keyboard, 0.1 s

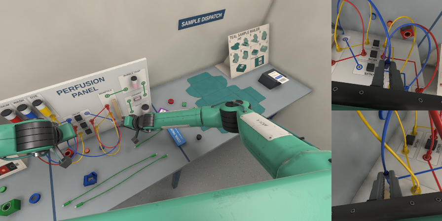R -253 692 455, -87 44 20, -48 -84 -26, 10. L -377 517 285, -26 85 45, -87 0 -49, 10. Base. Camera 759, 0 78 63, 100 0 0

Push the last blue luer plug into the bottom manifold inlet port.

R> a3 r2 w1 q1 x10 L> x10
